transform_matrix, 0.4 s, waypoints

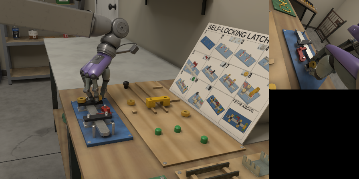R 282 596 46, 0 0 -100, 15 -99 0, 19, tips 15 30 122, 24 63 123, 6 64 123, -8 28 65, -16 31 56. Base. Camera 920 86 376, -64 68 -35, 72 69 3
matrix: 0.989 0.146 0.000 0.282 0.146 -0.989 0.001 0.596 0.000 -0.001 -1.000 0.046; gripper: 0.019; thumb: 0.015 0.030 0.122; index: 0.024 0.063 0.123; middle: 0.006 0.064 0.123; ring: -0.008 0.028 0.065; little: -0.016 0.031 0.056
base: 0.000 0.000 0.000

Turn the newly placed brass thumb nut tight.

matrix: 1.000 0.019 -0.001 0.282 0.019 -1.000 -0.002 0.596 -0.001 0.002 -1.000 0.046; gripper: 0.023; thumb: 0.015 0.028 0.122; index: 0.024 0.065 0.123; middle: 0.006 0.067 0.123; little: -0.016 0.031 0.057
